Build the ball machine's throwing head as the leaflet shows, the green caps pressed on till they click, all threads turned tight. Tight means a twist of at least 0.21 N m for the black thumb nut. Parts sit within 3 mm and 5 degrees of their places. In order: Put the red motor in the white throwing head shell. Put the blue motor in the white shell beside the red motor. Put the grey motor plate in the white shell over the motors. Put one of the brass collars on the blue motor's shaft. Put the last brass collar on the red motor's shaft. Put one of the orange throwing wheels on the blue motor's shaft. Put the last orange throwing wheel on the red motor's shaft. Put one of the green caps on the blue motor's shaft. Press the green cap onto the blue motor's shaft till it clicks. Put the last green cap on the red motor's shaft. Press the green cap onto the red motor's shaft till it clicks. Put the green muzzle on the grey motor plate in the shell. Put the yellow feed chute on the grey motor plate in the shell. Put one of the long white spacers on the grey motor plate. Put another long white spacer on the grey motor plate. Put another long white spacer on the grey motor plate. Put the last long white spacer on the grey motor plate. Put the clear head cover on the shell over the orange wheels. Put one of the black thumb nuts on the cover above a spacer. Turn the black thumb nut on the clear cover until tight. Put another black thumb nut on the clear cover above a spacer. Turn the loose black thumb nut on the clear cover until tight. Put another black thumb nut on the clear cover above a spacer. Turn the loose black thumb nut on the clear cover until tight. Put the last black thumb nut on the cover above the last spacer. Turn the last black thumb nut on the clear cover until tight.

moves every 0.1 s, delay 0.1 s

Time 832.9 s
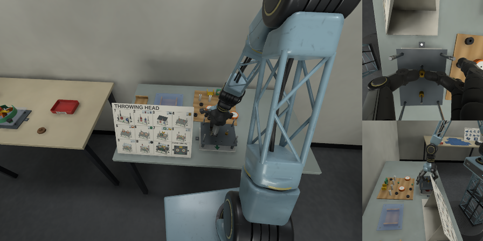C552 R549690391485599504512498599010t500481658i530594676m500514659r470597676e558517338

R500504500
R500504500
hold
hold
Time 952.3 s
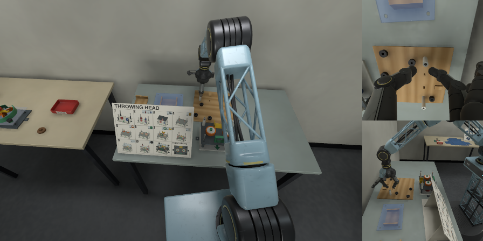C552 R542692472500600499518501598028t500473676i530624657m500525678r470623659e539557376

R500509503
R499504500
hold
hold
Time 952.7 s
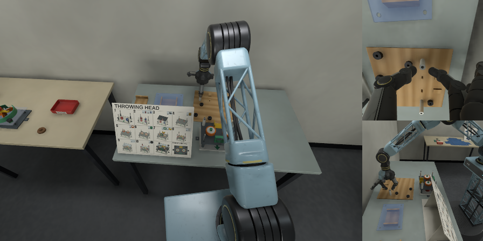C552 R542695473500600500518500598028t500473676i530624657m500525678r470623659e540561378

R500500500
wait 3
R501502500
R501505500
R500512500
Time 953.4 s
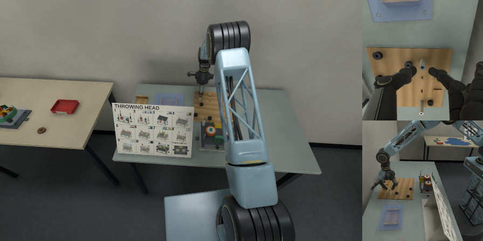C552 R542695473500600500517500598028t500473676i530624657m500525678r470623659e540561378

R500517500
R500518500
R500514500
R500508500
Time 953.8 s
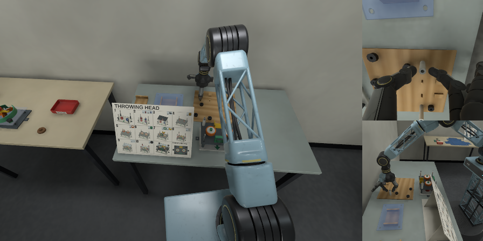C552 R542702473500600500518500598028t500473676i530624657m500525678r470623659e540565380

hold
hold
hold
hold
R500500500500499500500t500503500m500498500r500502498
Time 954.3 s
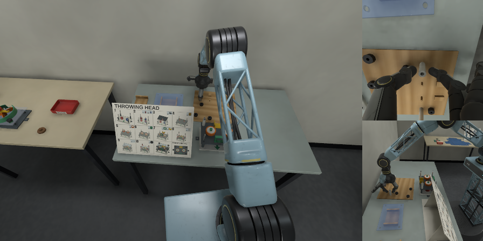C552 R542704473500600500517500598028t500473676i530624657m500525678r470623659e540565381

Rt500506500m500495500
hold
Rt500506500m500495500
Rt500506500m500495500
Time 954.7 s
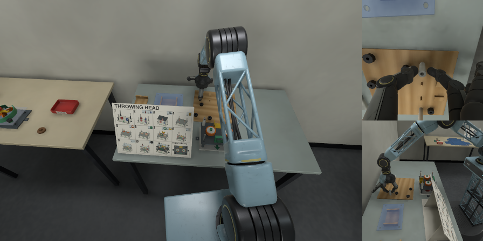C552 R542704473500600500517500599019t500479676i530624657m500520678r470622659e540565381

Rt500506500m500495500
Rt500501500m500499500
R500499500t500503498i500499501m500495498r500502498
R500493500t500506497i500494505m500490496r500499501
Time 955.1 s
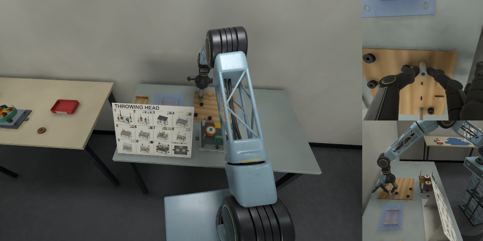C552 R542704473500600500517500599015t500481677i530624657m500519679r470622660e540565381

R500485499t500508497i500493506m500487495r500494505
R500475492i500493506r500491507
R500470483t500508497i500492506r500491507
R499467469i500492506r500492505
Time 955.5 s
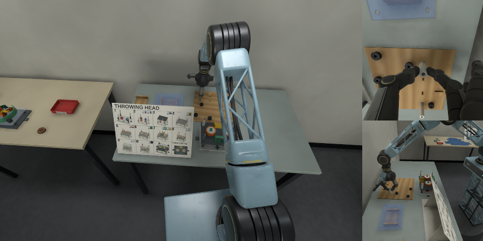C552 R542696471500600500517500599013t500482676i530618663m500518678r470615665e540561378

R499467457500499499500i500492506r500493505
R499468450i500492505
R499469448500499500500i500492505r500493504
R499470448r500497502
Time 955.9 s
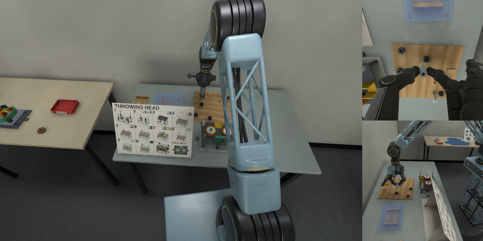C552 R541683454500600501516499599013t500482676i530608670m500518678r470608670e539542366

R498470447499499500500i500494504
R498472446499498499500i500495503r500498501
R498476445r500499500
R499482443499499500500i500499500
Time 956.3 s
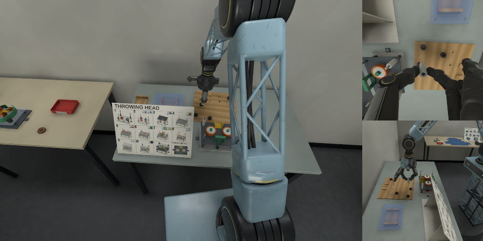C552 R540671431501600502514498599013t500482676i530601674m500518678r470604673e540524348

R499488441499499500500r500498501
R499493440i500499500m500487495r500496502
R498497440499499500500i500497501r500495502
R499499440499498500500
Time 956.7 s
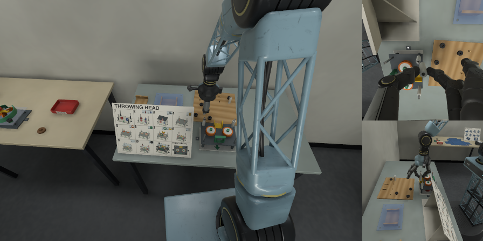C552 R539666406500600503513497599013t500482676i530600674m500518678r470601674e541512330

R499500442i500496502r500497501
R499501450500499499500i500497501r500496502
R499503460
R499505472499499500500
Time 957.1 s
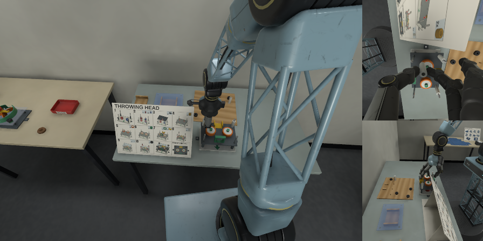C552 R539667384501600504511496599013t500482676i530595676m500518678r470597675e542505315

R500507482
R500507491
R500506497
R500503500
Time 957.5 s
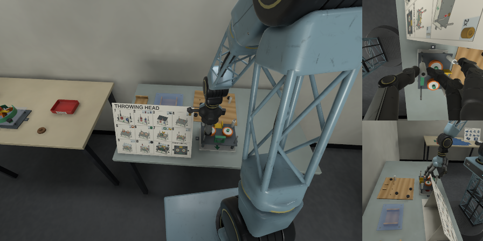C552 R538670377501600503510497599013t500482676i530595676m500518678r470595676e542503312

hold
hold
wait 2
R500500499502500500500
R499500498503500501500
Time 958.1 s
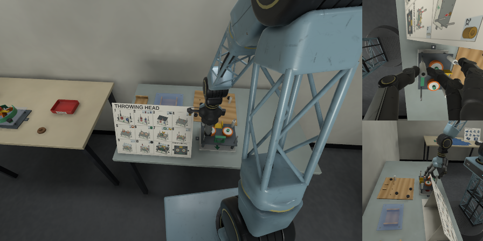C552 R538670377501600502510498599013t500482676i530595676m500518678r470595676e542504312

R499501498503500501500
R500503499
R500504500
R500504500
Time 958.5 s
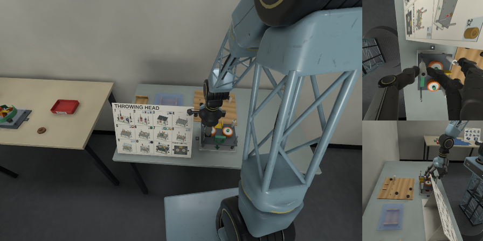C552 R538670377500600506510494599013t500482676i530595676m500518678r470595676e542503311

R500504500
R500503500
R500502500
hold
